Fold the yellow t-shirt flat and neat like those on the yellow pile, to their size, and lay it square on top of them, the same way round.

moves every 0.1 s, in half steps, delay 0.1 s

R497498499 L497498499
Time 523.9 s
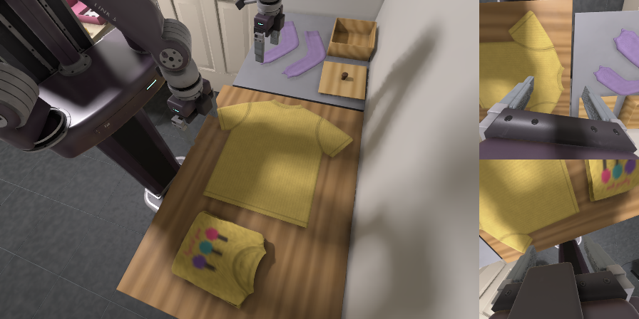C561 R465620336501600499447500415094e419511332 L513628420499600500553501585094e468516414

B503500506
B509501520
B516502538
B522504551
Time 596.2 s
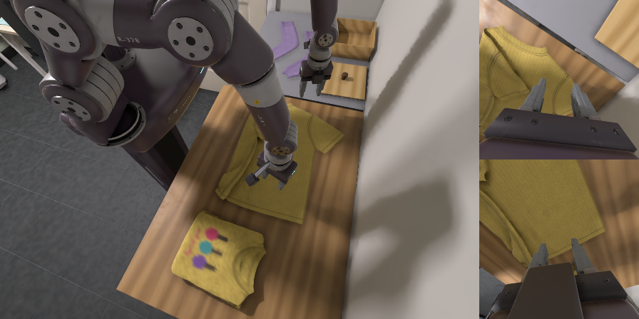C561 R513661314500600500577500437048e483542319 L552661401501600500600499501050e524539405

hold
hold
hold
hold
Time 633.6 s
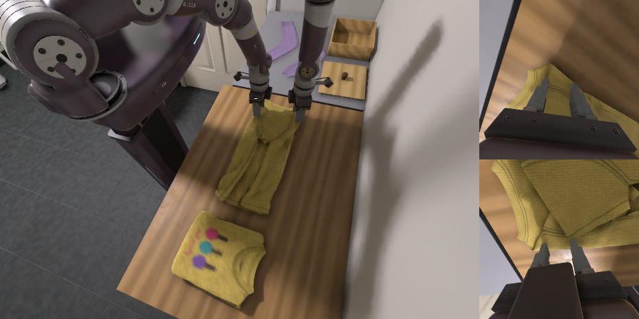C561 R507680402501600500467501406043e479563378 L542679391500600500503500400042e530551394

hold
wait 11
R496498486500502500500
R493496472500506500500
R493496466500508500500
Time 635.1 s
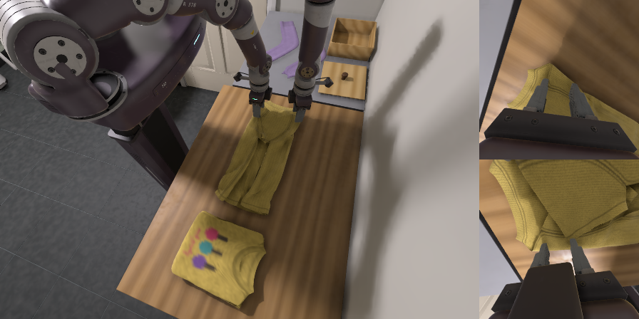C561 R506679400500600500466500406043e479562378 L542679391500600500503500400042e530551394

R494496469500506500500
R495498480
R497496493
hold
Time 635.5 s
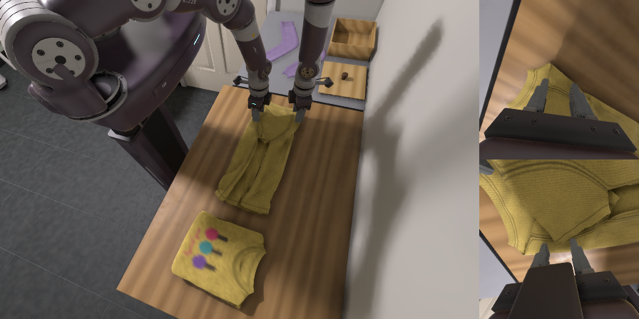C561 R506679395500600501462501407043e480560375 L542679391500600500503500400042e530551394

hold
hold
L497496499
R499496498
Re503500501 Le501502502
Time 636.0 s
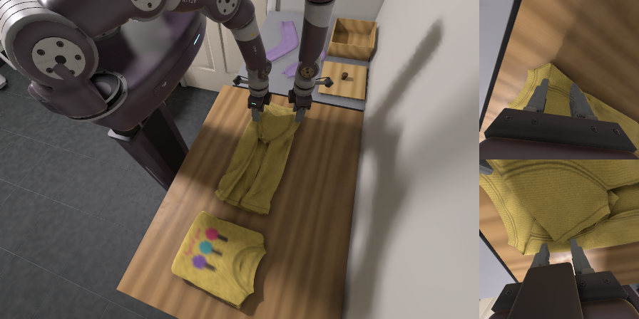C561 R506679395500600500462500407043e480560375 L542678391500600500503500400042e530551394

R497498499
Re501502502 Le498502501
hold
hold
hold
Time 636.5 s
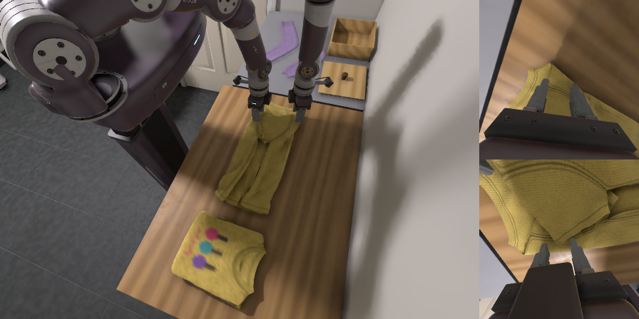C561 R506679395500600500462500407043e481559375 L542678391500600500503500400042e530551394

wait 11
B497501500
B487504500
B475508500
B468509500
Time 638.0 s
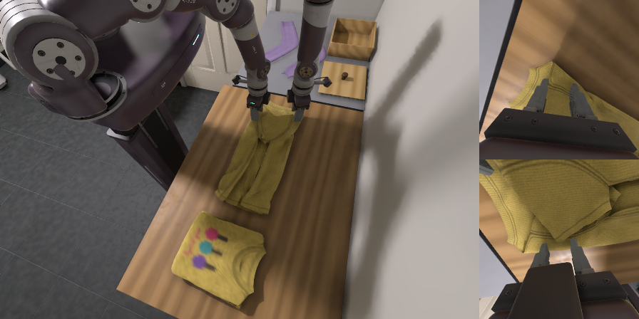C561 R504679396500600501462500407043e479559377 L539679393500600500503500400042e528551395

B472508500
B485505500
hold
hold
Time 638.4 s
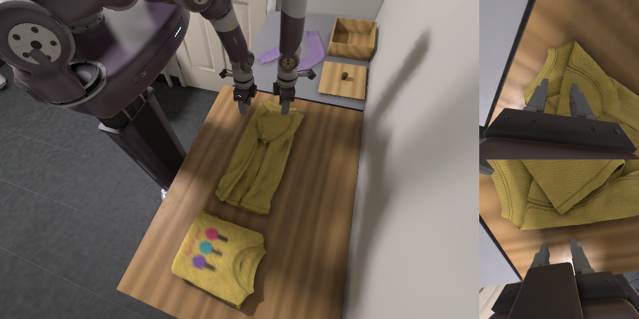C561 R493678404501600500463500407043e470559384 L529677400501600499503499400042e519551402

hold
hold
hold
hold
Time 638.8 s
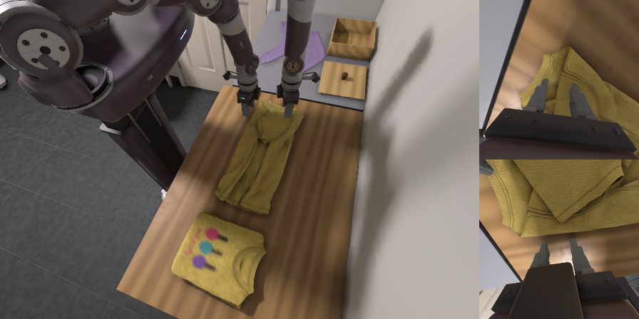C561 R496679402500600500462500407043e470559383 L532679398500600500503500400042e519551402

hold
hold
R509494500 L507494492500502500500
R516488506 L510488489500504500500
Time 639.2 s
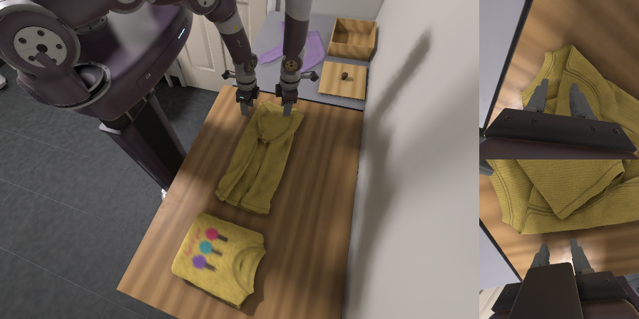C561 R495679403500600500462500407043e470559383 L531678399500600500502500400042e519551402

R520482508 L514482487500504500500
R524480509 L517480485500506500500
R529478510 L522480481500506500500
R531480510 L523480478500506500500
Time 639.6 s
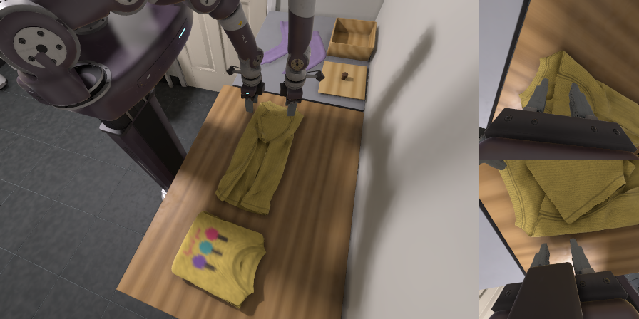C561 R501675404500600500462500407043e471558383 L535675396500600500498500400042e519549401

R532478511 L522480481502506499500
R527480509 L521482483502506499500
R524482509 L517484485500506500500
R519486507 L512486488
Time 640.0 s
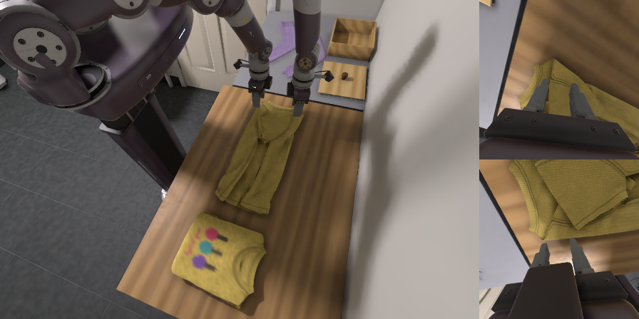C561 R507671407500600500462500407043e473558382 L540672392500600500494500400042e518547399

R510490502 L505490491500502500500
hold
R497498499
hold
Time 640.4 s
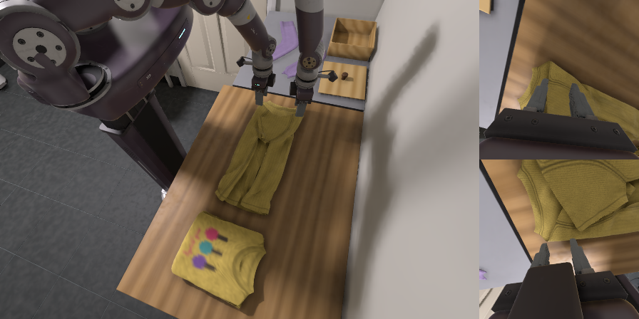C561 R509670407500600500462500407043e473559382 L542670391500600500493500400042e518546398

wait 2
R497504499 L499502498
R497516499e502522499 L499516498e501520502
R497532499e502538499 L497532499e501536502
R499542498e502546499 L498542501e501546502
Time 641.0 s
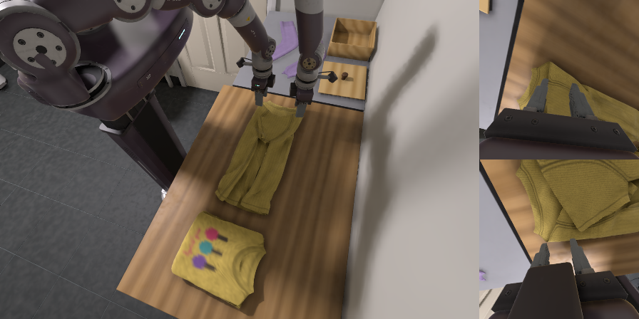C561 R509672408500600500462500407043e473561382 L542672391500600500493500400042e518548398

R499542498e502546499 L498542501e501546502
R497534499e502538499 L497534499e500538500
R497516499 L497516499
R497502499
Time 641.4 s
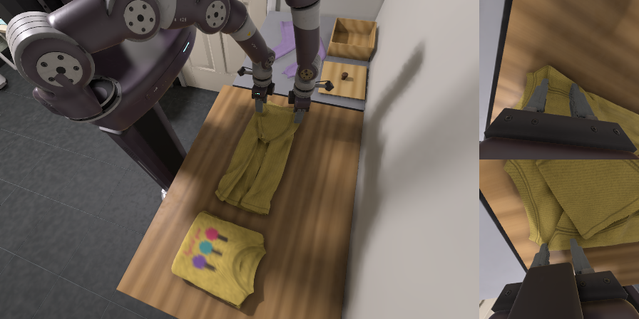C561 R510681407500600500462500407043e473570382 L542681391499600500493500400042e518557398

L497498499
hold
hold
R497504499 L497506499
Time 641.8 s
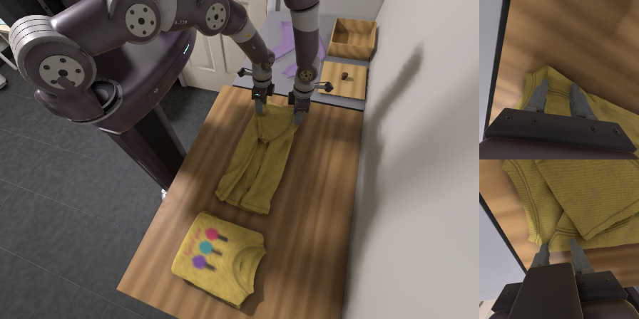C561 R509681407500600500462500407043e473570382 L542682391500600500493500400042e518558398

R496510500 L496514500
R496514500500502500500 L496516500499500498500
R497512499 L497514499
R497506499500500500497 L497508499
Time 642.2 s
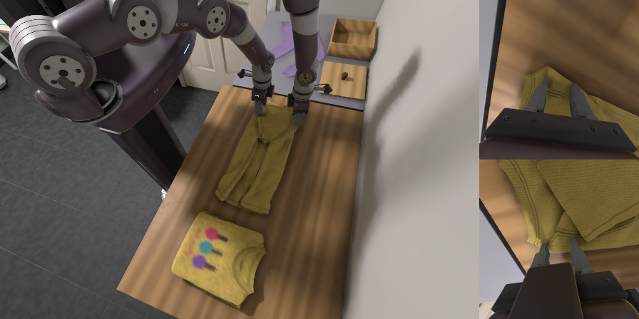C561 R509684408500600500462500408043e473573382 L541685391500600500493500400042e518561398

R497500499500500500496
R497500499500500500509
hold
hold
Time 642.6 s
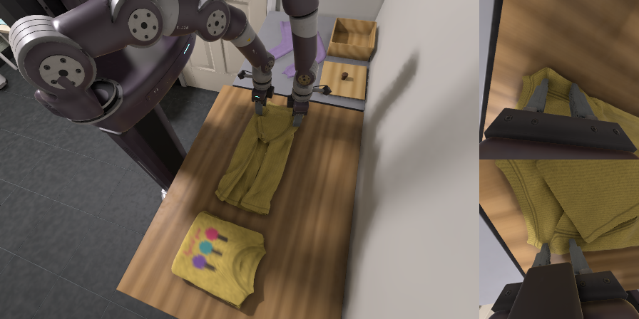C561 R509684408500600500462500408042e473574382 L541686391500600500493500400042e518562398

hold
hold
hold
R496498497
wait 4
R497500499 L497500499
R497502499 L497502499
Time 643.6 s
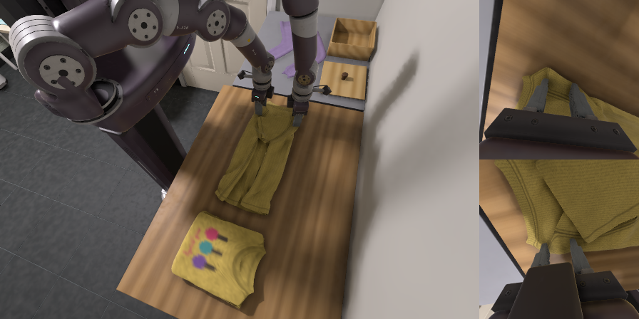C561 R509684407500600500462500408042e473574382 L541686391500600500493500400042e518561398

L497504499
R496502497 L497504499
L497504499
L497504499
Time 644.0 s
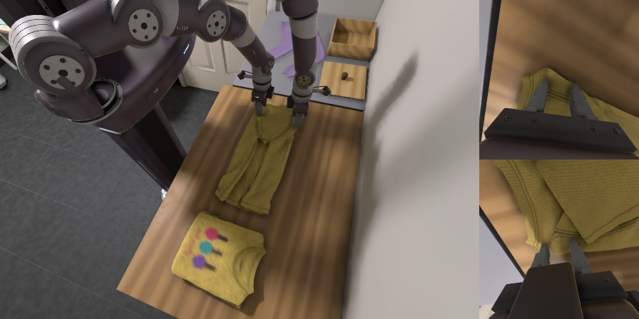C561 R509685408500600500462500408042e473574382 L541686391500600500493500400042e518562398

R497504499
hold
hold
hold
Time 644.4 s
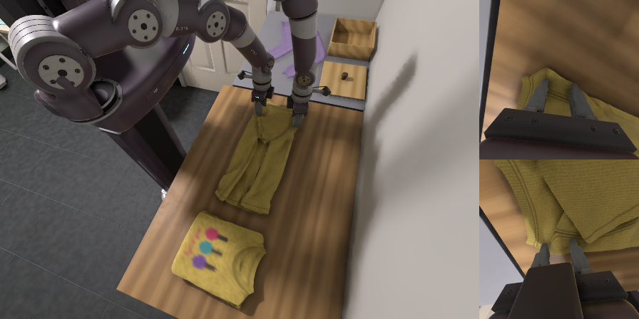C561 R509685408500600500462500408042e473574382 L541687391500600500493500400042e518563398

R496504497500500500495 L497504499500500500495
R496502495 L498504496
R495502494500500500490 L498502496502500499494
R495504494 L497502495
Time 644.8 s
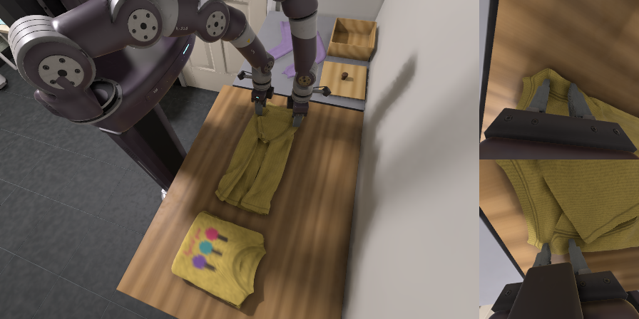C561 R509685407500600500462500408031e473574382 L541687391500600499493499400032e518563398

R495504494500500500495 L497504495500500500495
R494504492 L497504495500500500500
R494504492500500500495 L497504495502500499495
R494502492 L497502495
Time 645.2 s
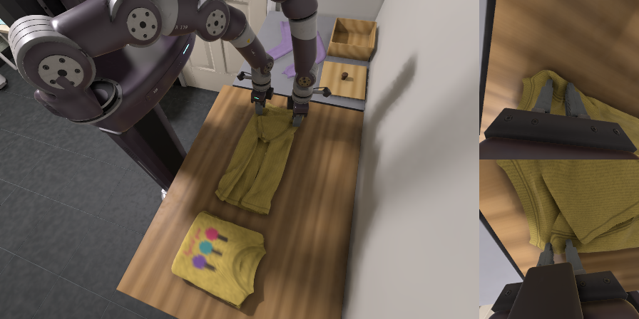C561 R509685406500600500462500408022e473573381 L541687390500600499493499400022e518563398

R495504494501500502494 L497502495500500500494
R495504494 L497504495
R495502494500500500494 L496504495500500500495
R494504492 L497502495
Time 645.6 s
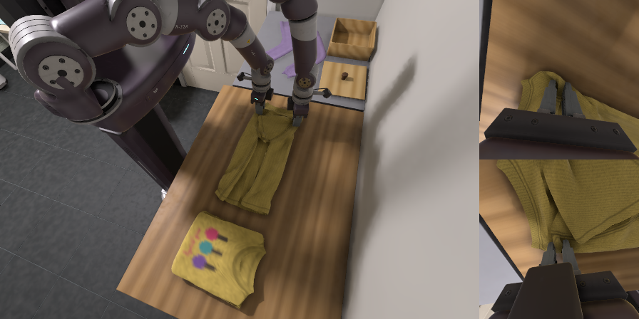C561 R508685406500600500462500408012e473573381 L541687389500600499493499400012e518563397

R494504492498500501496 L497502495502500499496
R494504492 L497504495
R494504492 L497504495
R494502492 L497502493
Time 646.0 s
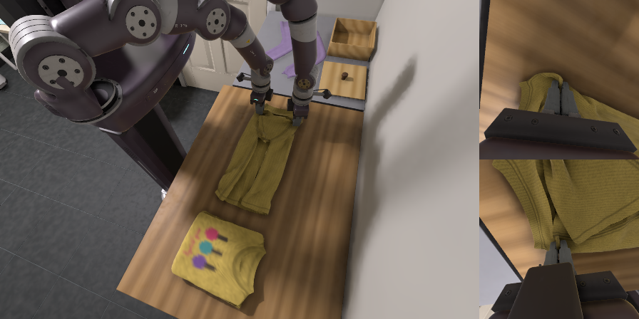C561 R508685405500600500461500408008e474572381 L541687388500600500493500400007e517563396

R495504494
R496504495
hold
L497504499
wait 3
R495488494512498497500 L496488495
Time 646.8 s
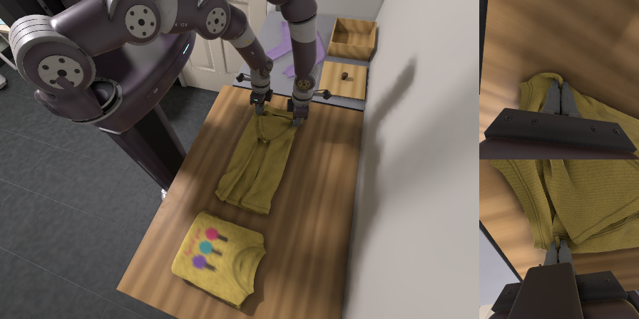C561 R508685404500600500461500408007e474572380 L541687387500600500493500400007e517563396

R492474488525496492500 L493472490500502500500
R491466480528498489500 L491462480500506500495
R486462471528500489500 L487460473499508498500
R483460459528500489500 L481462465500508500500
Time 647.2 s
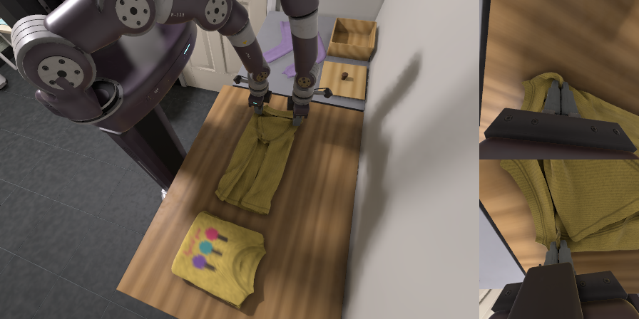C561 R506680401505598517463517409007e474561373 L540681384500600500490500401004e516556393

R480462450528498489500 L477464456500510500500
R472468440528498489500 L475464448500514500500
R467470436529498491500e440496411 L474466440500516500500e488484479
R465472430529496491500e453492416 L468470433500518500500
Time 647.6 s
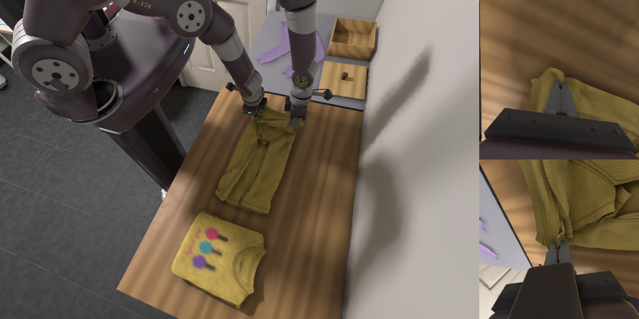C561 R503673392513593534466536413007e465558359 L536674376501600500483500402004e513551388

R467476431526496490500e472492427 L469474435500516500500e482490471
R479486457517498494500 L482482458498510501500
R489498485 L490494485
hold
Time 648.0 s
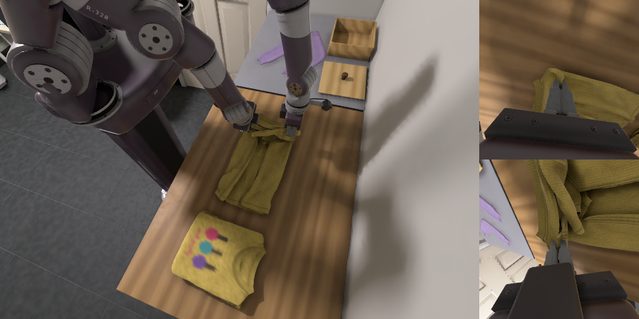C561 R498668378518584550471554421007e458557344 L531669363500600500472500404004e507547380

L500500504
hold
hold
hold
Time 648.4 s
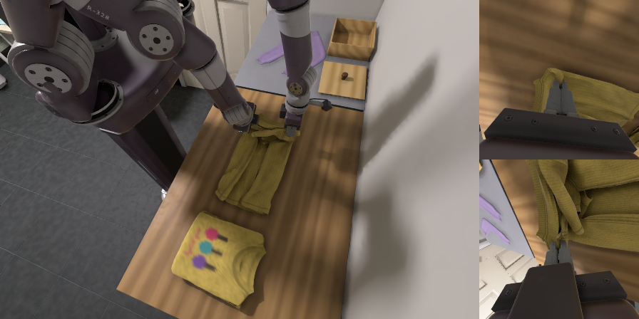C561 R497668379517585550470553421007e458557344 L531669364500600499472499404004e507547380

R496500502
hold
hold
hold
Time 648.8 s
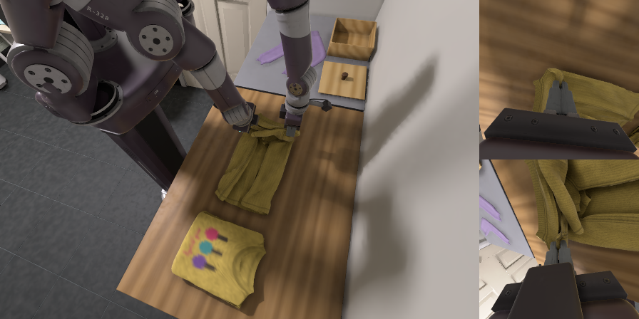C561 R497668379517585550470553421007e458557344 L531669364500600499472499404004e507547380

R497498499 B500499500
B500491500
B499477500
B499462500
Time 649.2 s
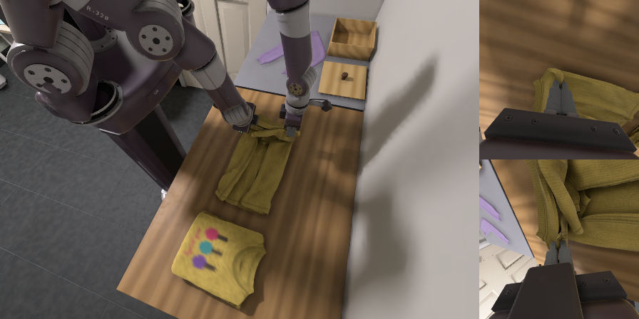C561 R497668378517585550470553420007e457557343 L531669363500600499472499404004e507547379

B499451500
B499445500
B498445500
B498451500
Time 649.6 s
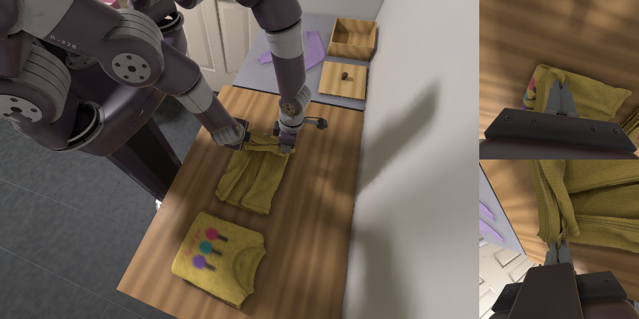C561 R488668356517585551470553421007e448557319 L523669341500600500472500404004e498547355

B499462500
B500477500
hold
hold
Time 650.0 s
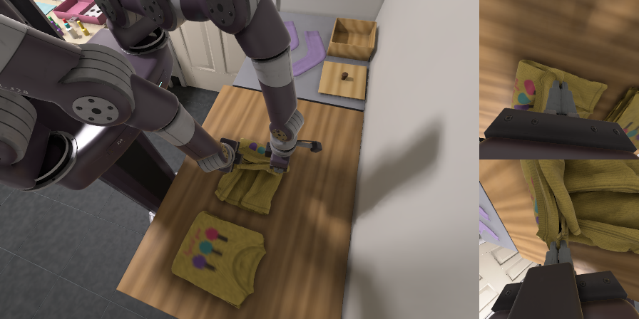C561 R483668343517584551471554421007e445557309 L518669328500600500472500404004e494547345

hold
hold
hold
hold
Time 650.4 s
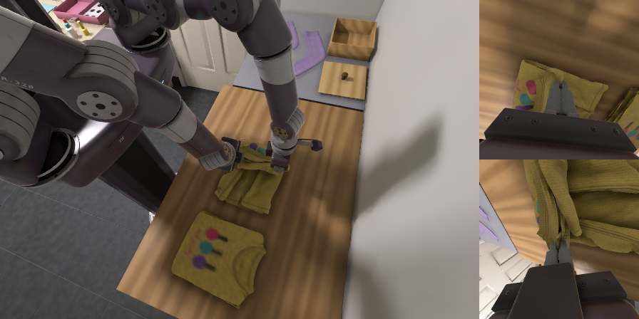C561 R484668344517585550470553420007e445557309 L518669329500600499472499404004e494547345

hold
hold
hold
hold
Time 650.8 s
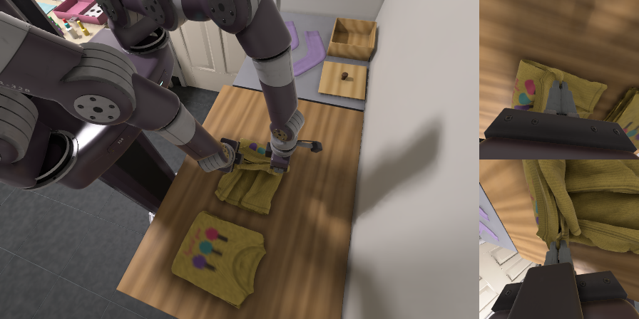C561 R484668344517585550470553421007e445557309 L518669329500600499472499404004e494547345

hold
R493500490 L494498492500504500500
R489500481 L490500483500506500500
R485502474499498498500e504496485 L487502477500508500500
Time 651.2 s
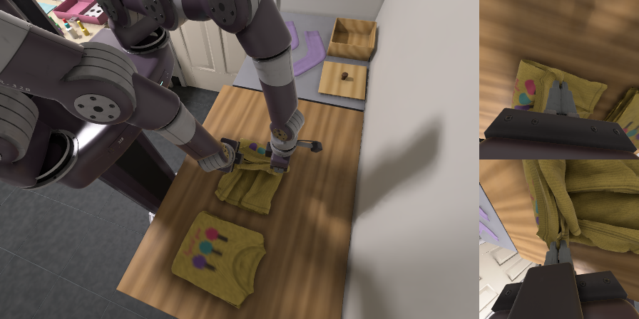C561 R483668342517585550470553421007e444557308 L517669328500600499471499404004e493547344

R484504470e510494484 L485504474500508500500e494504492
R482506467e509498482 L484506472500508500500
R479508466e508500480 L482508471500508500500e490508489
R482510467499500498500e508502479 L484508472499508498500
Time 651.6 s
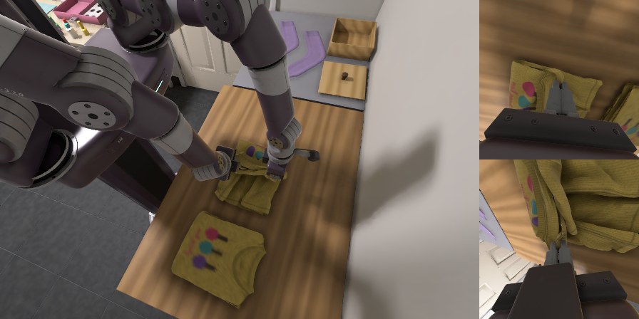C561 R480669336517585550471553420007e445556305 L515671323499600500466500406004e491549341

R480514467e509504478 L483512473499508498500
R481514469e514506478 L485514474500506500500
R484514472e515508480 L489514477500506500500
R487514477e514510482 L490514483
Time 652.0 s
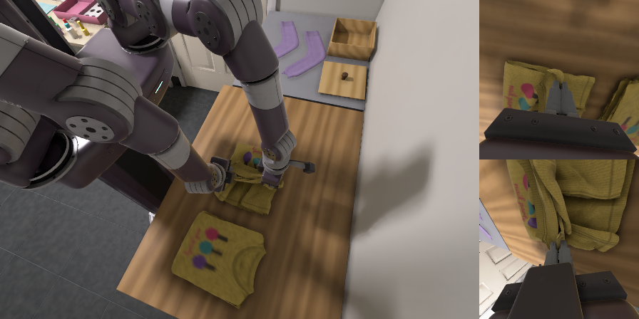C561 R477672329518585550472553420007e447557300 L512673317500600500461500408004e489552337

R489512481 L490510485
L494506492500502500500
R496502497
R498500501
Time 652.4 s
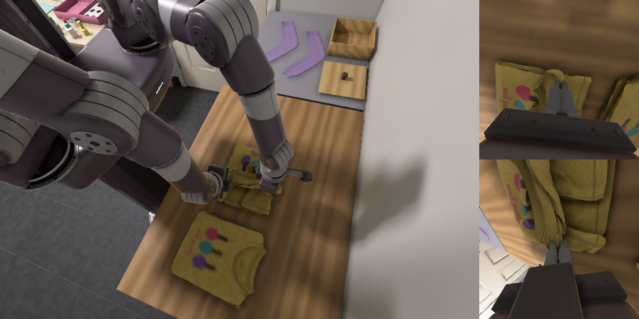C561 R475675325518585550472553420007e449558297 L511676313500600500459500409004e487555335

hold
hold
hold
R499498503
R501498502
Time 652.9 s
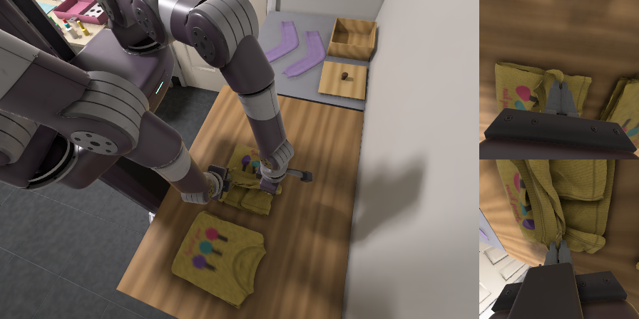C561 R475675325518585550472553420007e449559297 L511676314500600500459500409004e487555335

hold
R498498501
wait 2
R496500495 L498500501
R494504492 L500502500
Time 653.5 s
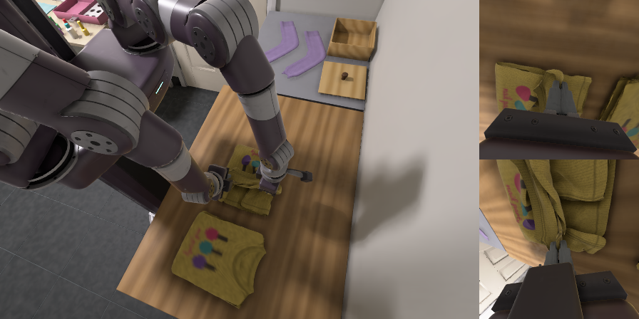C561 R475675325518585550472553420007e449558297 L511676314500600500459500409004e487555335

R491508486e510506489 L500502500499498498500
R490508485e515506484 L500502500499496498500
R490508483498498501500e508506485 L500504500
R488508484 L500504500500498500500
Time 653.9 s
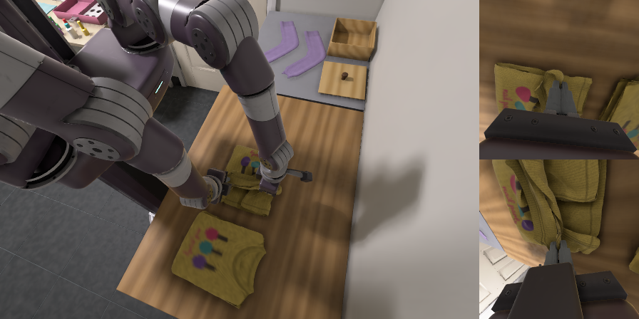C561 R474676322518585550472553420007e451560295 L511677313500600500461500408004e487556335

R491506486 L500502500
R492506488 L500502500
hold
hold
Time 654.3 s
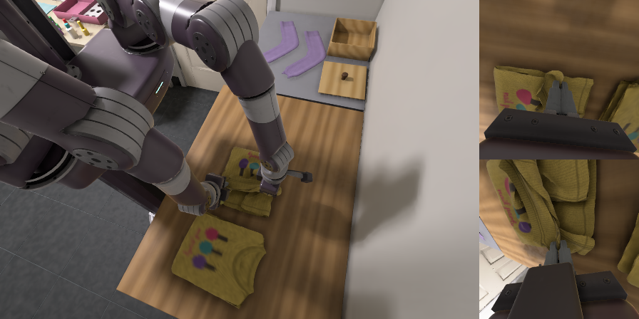C561 R473678319517585550472553420007e450561292 L511678313500600500462500408004e487557335

hold
hold
R496498502500500500514 L499498503500498500517
hold
hold
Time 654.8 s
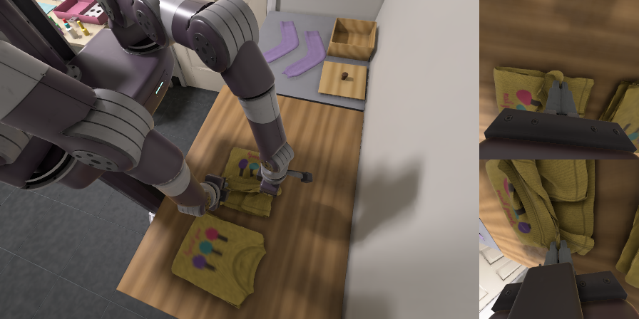C561 R472678319517585550472553420017e450561292 L511678313500600500462500407008e487557335

hold
hold
L498498501
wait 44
R498498501500500500505 L498496501498500501506
R498494501 L498494501
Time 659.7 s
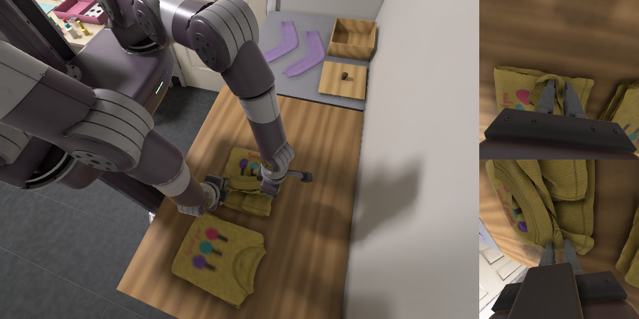C561 R472678319517585550472553420021e450561292 L511678313500600500462500407021e488557335

R498488496 L499486503
R496480491 L499472503
R494474487 L498462501
R492470488 L496460502
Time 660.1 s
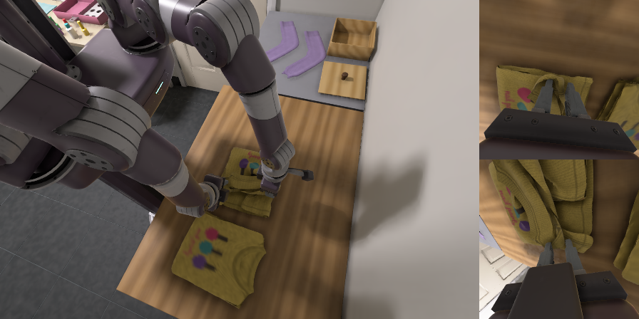C561 R472675317517585550472553420026e449557290 L511674313500600499462499407027e487552335

R495468494 L500464504
R497470499 L504468514
R503472507496500502497 L509474524502498499497
R508474516493500503500 L514478535500496500500
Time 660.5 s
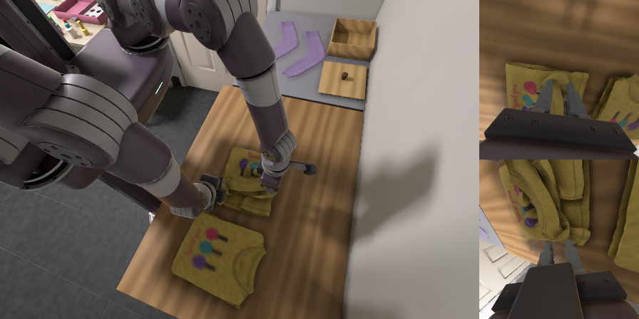C561 R471669315517585549472552420025e448551290 L512667315500600499463499407027e488546337

R510478526491500504500 L520480546500496500495
R513482532489500505500 L524486555500496500500
R515486533489500505496 L526490554500494500500
R515490533489500505500 L521494550
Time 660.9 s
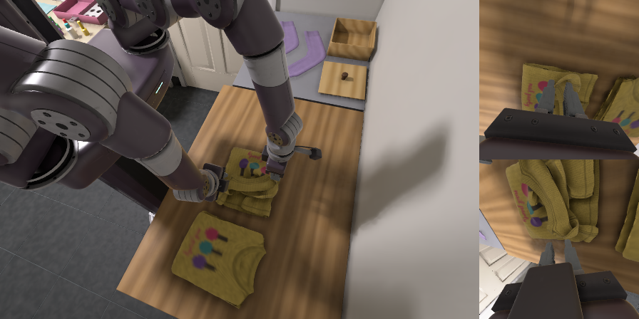C561 R474665320515589544471546416023e449546296 L516664323500600499465499406021e491543342

R509492524493500503500 L514496535502496499500
L506498517502498499500
L500498504500500500497
L497498499500500500497
